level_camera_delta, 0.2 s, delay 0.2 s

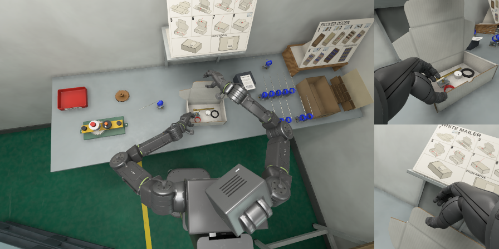R 176 798 484, -50 83 24, -22 -39 90, 36, tips 13 15 105, 18 63 105, 3 64 105, -10 64 102, -23 66 92. L 131 1005 329, 55 83 8, -4 12 -99, 33, tips 13 -16 104, 18 -62 105, 4 -62 105, -11 -64 102, -23 -65 92. Base. Camera 1133, 9 95 29, 100 -9 0

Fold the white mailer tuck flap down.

R497500500500500500501t500500500i500500500m500500500r500500500l500500500 L498500501500500500501t500500500i500500500m500500500r500500500l500500500 B498459488
